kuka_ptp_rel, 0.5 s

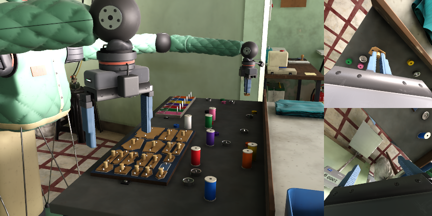R joints 109 60 -102 83 -81 95 -131, 841 -540 1043, 0 0 -100, 45 89 0, 110. L joints 91 62 -94 70 92 -87 -136, 869 671 878, 1 0 -100, 59 -81 1, 11. Torso joints 561. Camera 1153 -1034 1250, -40 88 -27, 91 41 -1

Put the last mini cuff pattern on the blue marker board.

R: PTP_REL {A1 0.03, A2 -0.05, A3 0.01, A4 -0.08, A5 0.02, A6 0.07, A7 -0.03}
L: PTP_REL {A1 2.79, A2 -1.23, A3 -1.25, A4 11.32, A5 0.49, A6 -1.39, A7 34.75}
L: GRIP(0.3)
SET_torso({t1 -1.0})
